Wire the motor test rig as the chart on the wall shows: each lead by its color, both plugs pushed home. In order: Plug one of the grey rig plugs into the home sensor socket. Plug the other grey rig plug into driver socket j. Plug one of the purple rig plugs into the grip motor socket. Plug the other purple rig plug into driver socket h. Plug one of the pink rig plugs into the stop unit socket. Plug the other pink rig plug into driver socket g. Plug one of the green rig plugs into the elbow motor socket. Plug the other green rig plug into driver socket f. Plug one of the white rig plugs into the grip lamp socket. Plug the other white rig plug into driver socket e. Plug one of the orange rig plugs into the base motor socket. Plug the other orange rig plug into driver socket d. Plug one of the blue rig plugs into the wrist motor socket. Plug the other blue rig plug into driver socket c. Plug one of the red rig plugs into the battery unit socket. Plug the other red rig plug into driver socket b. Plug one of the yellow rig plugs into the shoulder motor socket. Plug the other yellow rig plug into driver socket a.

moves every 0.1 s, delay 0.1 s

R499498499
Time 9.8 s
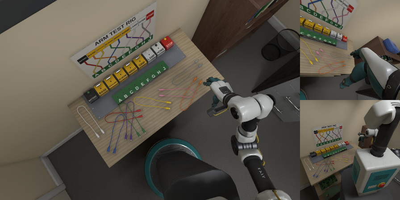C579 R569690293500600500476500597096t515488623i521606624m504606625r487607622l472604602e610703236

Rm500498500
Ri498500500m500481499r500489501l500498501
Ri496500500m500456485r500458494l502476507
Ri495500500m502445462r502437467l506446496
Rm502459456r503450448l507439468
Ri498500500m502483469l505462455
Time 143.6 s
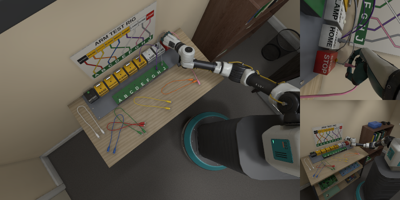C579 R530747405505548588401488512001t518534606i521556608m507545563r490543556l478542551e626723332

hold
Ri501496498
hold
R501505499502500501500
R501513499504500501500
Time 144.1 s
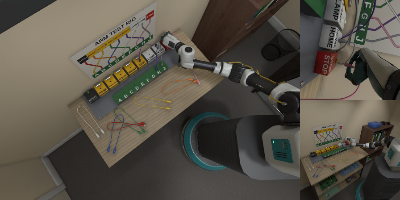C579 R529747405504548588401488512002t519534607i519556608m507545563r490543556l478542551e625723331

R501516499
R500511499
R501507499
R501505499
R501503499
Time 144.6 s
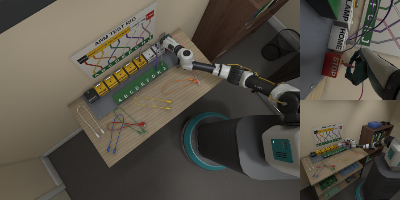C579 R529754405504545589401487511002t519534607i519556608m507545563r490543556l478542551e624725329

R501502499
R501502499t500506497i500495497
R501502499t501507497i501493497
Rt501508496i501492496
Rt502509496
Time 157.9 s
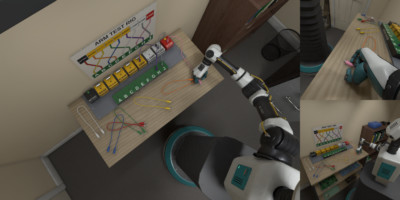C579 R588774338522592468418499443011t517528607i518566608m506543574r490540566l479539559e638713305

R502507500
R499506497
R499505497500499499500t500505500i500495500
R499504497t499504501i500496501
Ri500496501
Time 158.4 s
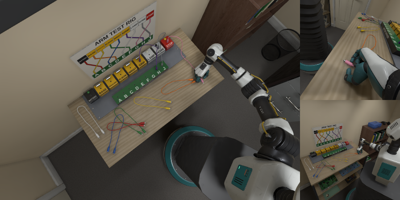C579 R589775339522592468418500442009t518530606i518564607m506543574r490540566l479539559e636713305

Rt499502501i500496501
Ri500496501
Rt499499501i500496501
Rt498497500i500496500
Ri500496500
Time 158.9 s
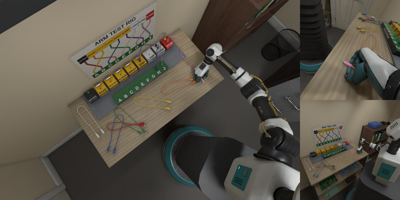C579 R589775339522592468418499442005t519532606i518560607m506543574r490540566l479539559e636713305

Rt499498501i501496501
hold
Ri500499501
Rt499503499i500498499l500500499
Rt499507498i500495497m500500497r500500497l500500498
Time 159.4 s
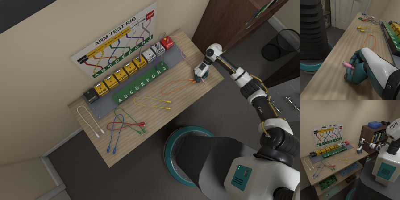C579 R588775339522592468418499442004t519530605i519556607m506543574r490540566l479539559e636713305

Rt499510496i501492495l501500497
R501500498i501492496m500500497r500500497
R501493498t500508497i502491496m500500497r500500497l501501497
R500484498m500500497r500500497
R500475498t501505498i502491496m500500497r500500497l500500498
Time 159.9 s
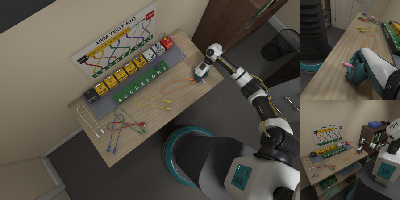C579 R589774339522592468418500442000t518535605i519557607m506543569r490540561l479540555e638712306

R500473498t500502499i500494497m500500497r500500497l500500498
R501476498t500501499i499495497m500500497l500500498
R500482499m500500497r500501498l500501498
Rm500500497
Rm500501498r499501499l500501499
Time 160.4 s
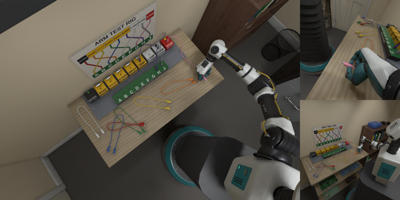C579 R589764339522592468418500442001t518534606i519557607m506543565r491540558l479540552e643707308

hold
hold
R496483499r500501499l500501499
R489466501502501501500
R479451505507502503500
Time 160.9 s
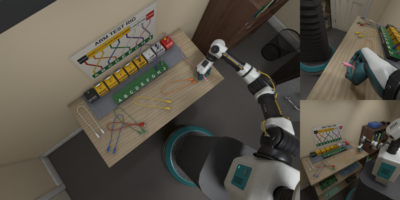C579 R588760339522592468418500443002t518534606i519557607m506544563r490541557l478542551e644704309

R471446507512502506500r500502499
R463447510517503509500
R456451511520504511500t500503498i501493497m500501500
R452458512522505512500t500504498
R449463513524505513500t501505498i502492496
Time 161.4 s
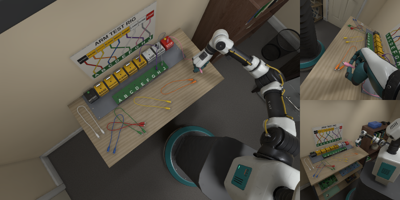C579 R569736345508599493415504447002t518534606i519557608m506545563r490543556l478542551e644695314

R448470513526505513500t501506497i502491495
R447476512526505513500t501507496i502490494
R448482510525505513500t501508496
R450487509525505513500i502490494
R453494507524505512500
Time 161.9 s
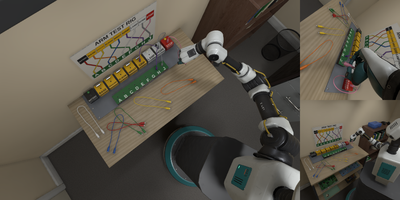C579 R542723354488593536410505457002t519534606i519556608m506545563r490543556l478542551e627710308

R454499505524505512500
R453506503524505512500
R453513500525505512500
R454524496525505511500
R457533491524505511500t502508495i497490493
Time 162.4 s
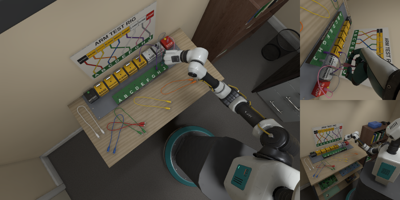C579 R518724358475566571406501467001t518534606i524555608m506545563r490543556l478542551e604729288

R463544485521504509500
R471549481517503507500
R481546481511501504500
R489536484505500502500
R495523489t503506496
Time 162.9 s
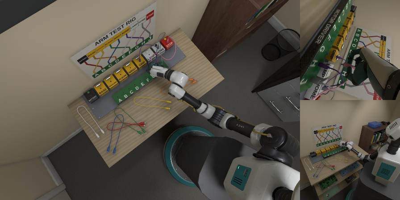C579 R502744352473541587404497472001t518534606i524555608m506545563r490543556l478542551e597738267

R498513493t503503498i496494496m500500499
Rt502502498i495495497
hold
Ri499495497
hold
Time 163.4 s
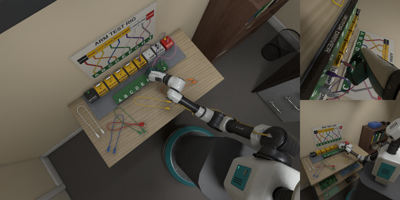C579 R501749350473540587404497472002t520534606i519556608m506545562r490543556l478542551e597738265

hold
hold
hold
R500502499501498495500
R499506499501496490500
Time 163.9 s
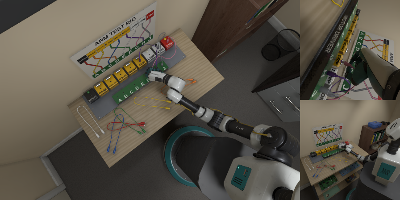C579 R501749350473540587404497471002t520534606i518557608m506545562r490543556l478542551e596738265

R498509499501494487500
R498509499501494488500
R499508499500496492500
R501508499
R501507499
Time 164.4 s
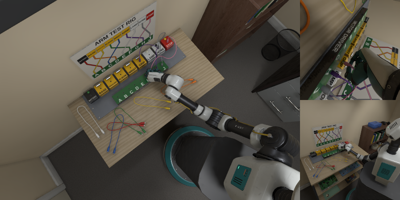C579 R500754350473544586408515464002t520534606i518557608m506545562r490543556l478542551e594737267

R501506498t499501499
R500504498
R500503499
R500502499
Rt499503498i501494496
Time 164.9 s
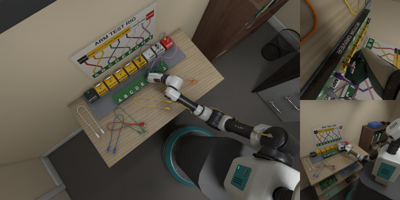C579 R500757350473544586408514464002t519534606i519556608m506545562r490543556l478542551e594737267

Rt500504498i502493496
Rt500505497i502492495
Rt500506497i502491495
Rt500507496i501489494
hold
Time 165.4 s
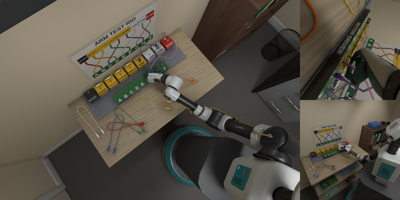C579 R500757350473544586408514464002t519534606i519557608m506545562r490543556l478542551e594737267

R502501498500500500500t501513493i504485490m500500501r500500501
R503502496499500502500t501516491i504482487
R503504495499500504500t502517490i505480486
R503506497499500504500t502518490r499500500
R503509498499500503500
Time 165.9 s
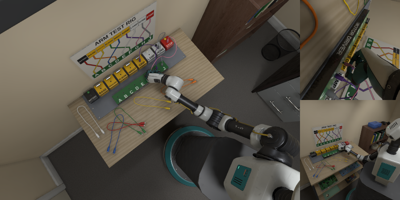C579 R500758349471543585407510464001t519535605i519556608m506545563r490543556l478542551e595738266

R503511498498500502500
R503511498498500501500
R502509498
R502506498500500499500
R502504498500500497500
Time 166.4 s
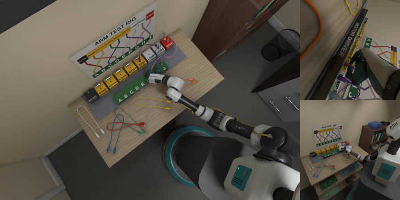C579 R500759349470543585407506464001t518535605i519556608m506545563r489543556l478542551e596738266

R501503498
R501502498
R501502497500500498500
hold
hold
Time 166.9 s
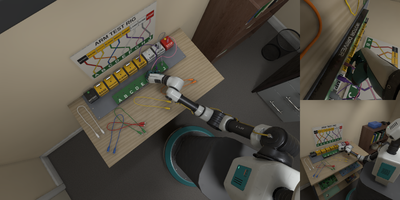C579 R500759349471544585407509464001t518535605i519556608m506545563r489543556l478542551e596738266

R502502498
Rt502511495i503487492
R501500498t500502499i500497499
R502498496t500498500i500501500
R503495491t500496500i500504500
R505491485t500493500i499509499m500499502r500499501l500499501
R507485478t499494500m500499505r500500503
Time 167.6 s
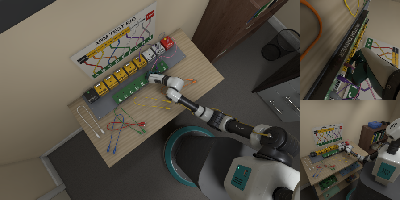C579 R501759347471544585407509464006t518532606i518559608m506545563r489543556l478542551e597739264

R507484479t499498500m500498507r500498506l501498505
R504489487i500501500m500499507r500499504l501499503
Rt500501501m500500506l501499506
R500499499r500500502
Rl500499504
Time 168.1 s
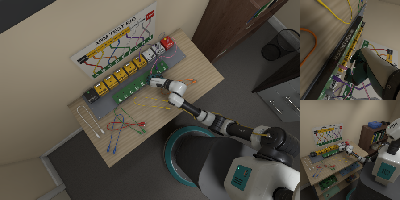C579 R503754341471544585407509464012t518528606i518566608m506543573r490541562l479539557e599741260

Rm500500501r500500502l500500502
Rr500500502 B500500508
B500500523
B500501541
R500498499r500499501 B500501555
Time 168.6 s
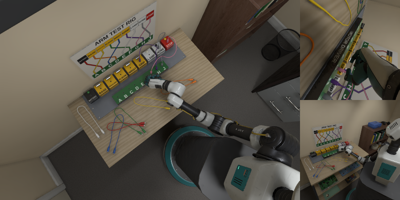C579 R497754336467544584409509460011t518528607i518566608m506543574r490541565l478539560e595741259

B500501563
B500501561
B500501553
B500501540
B501500521
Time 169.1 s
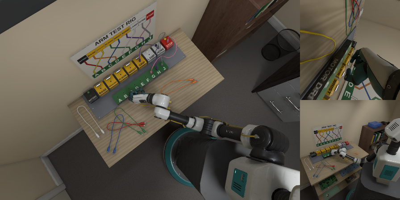C579 R470754310451544575419509442011t518528607i518566608m506543574r490540566l478539560e582741255

hold
hold
hold
hold
hold
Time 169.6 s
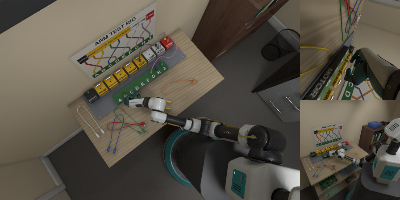C579 R468754307449544574420509440011t518528607i518566608m506543574r490540566l478539560e581741255

hold
R504496488496500497500
R508494476490501494500
R511492465483501489500
R512492460478501485500
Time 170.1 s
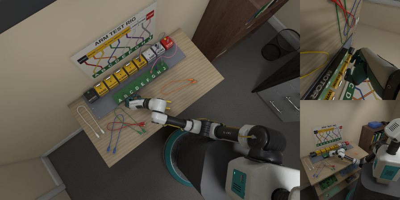C579 R470754301453554570420508440011t518528607i518566608m506543574r490540566l478539560e580741251

R512490459476501483500
R513491458474502482500
R513492459474502482500
R513493458474501483500
R513494459474501483500
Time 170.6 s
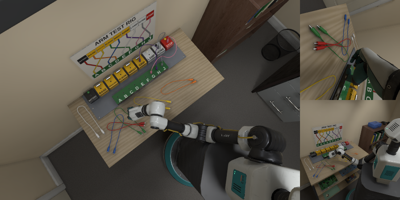C579 R477752279475588540421505439011t518528607i518566608m506543574r490540566l478539560e571737248

R513497458473501482500
R513499459474502482500
R512502461475502483500
R511506468479501486500
R508508477485500490500
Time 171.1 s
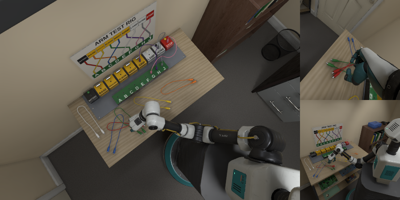C579 R484753257503600497420501439011t518528607i518566608m506543574r490540566l478539560e567734248

R505507485491500494500
R502504492
R501502496
hold
hold
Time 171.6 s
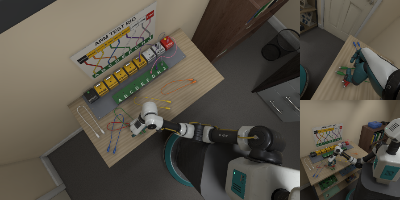C579 R486756252510599486420500439011t518528607i518566608m506543574r490540566l478539560e568735248

hold
Rt503502501i500503501m500500501
Rt524514502i498519508m499500514r500499507l501500501
Rt542532495i501551506m498529546r499507532l500500516
Rt543548482i504563495m498582544r495547553l492521540
Rt522555470i510554481m499601514r493592533l482564536
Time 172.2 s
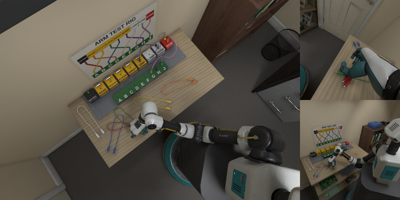C579 R486756252510599487420500439022t560557604i518615616m504573622r489549602l479540580e568735248

Rt496548468i508524486m500575485r494591501l478580508
Rt487529480i505508492l487559486
Rt492510492i501498502m500507495
Rt498494505i494478517m500479513r501495503l501504496
Rt496478513i491445528m500431515r502457517l502484510
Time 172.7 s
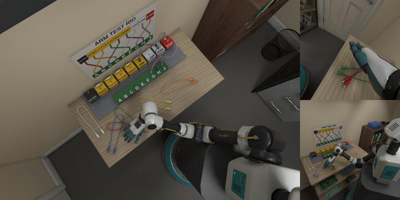C579 R486756252510599486420500439022t558602575i524634607m504643612r483638605l459620588e568735248

Rt485464514i492422520m501404481r505414498l511441512
Rt472456504i498432506m502425454r506415461l517422482
Rt471463495m502467455r506449451l515442463
Rt480478494i501486497
Rt490489496i500495499m500499493l504497486
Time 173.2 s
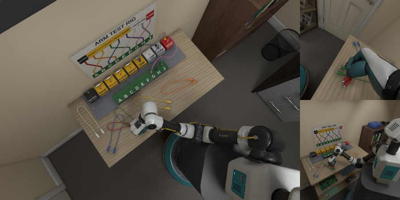C579 R486756252510599487420500439000t527548585i517551626m506544577r490540573l477539567e568735248

Ri500497499r500500494l501499494
R501508499l500500495
R501523500499500499500t498499498
R501531500t499499499
R501526500r500500499
